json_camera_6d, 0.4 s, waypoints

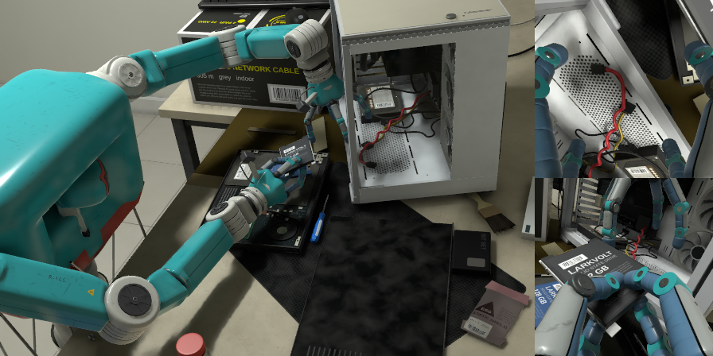R 63 -31 1435, 66 -56 50, 72 65 -22, 7, tips 0 -8 123, 9 0 122, 0 12 124, -11 0 122. L 162 -115 1480, 39 80 47, -91 40 7, 119, tips 0 68 122, 65 0 123, 0 -65 123, -64 0 123. Camera 936, -14 -79 -59
{"right": {"position": [0.063, -0.031, 1.435], "rotation": [0.197, -0.507, -0.839, 0.724, 0.653, -0.224], "gripper": 0.007, "thumb": [0.000, -0.008, 0.123], "index": [0.009, 0.000, 0.122], "middle": [0.000, 0.012, 0.124], "ring": [-0.011, 0.000, 0.122]}, "left": {"position": [0.162, -0.115, 1.480], "rotation": [0.134, 0.453, -0.882, -0.913, 0.403, 0.069], "gripper": 0.119, "thumb": [0.000, 0.068, 0.122], "index": [0.065, 0.000, 0.123], "middle": [0.000, -0.065, 0.123], "ring": [-0.064, 0.000, 0.123]}}

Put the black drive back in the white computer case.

{"right": {"position": [0.068, -0.026, 1.434], "rotation": [0.193, -0.505, -0.841, 0.707, 0.666, -0.238], "gripper": 0.000, "thumb": [-0.002, 0.013, 0.109], "index": [-0.019, 0.002, 0.099], "middle": [-0.006, -0.022, 0.095], "ring": [0.021, 0.002, 0.097]}, "left": {"position": [0.147, -0.123, 1.472], "rotation": [-0.158, 0.546, -0.823, -0.913, 0.237, 0.332], "gripper": 0.121, "thumb": [0.000, 0.067, 0.123], "index": [0.065, 0.000, 0.123], "middle": [0.000, -0.065, 0.124], "ring": [-0.065, 0.000, 0.124]}}
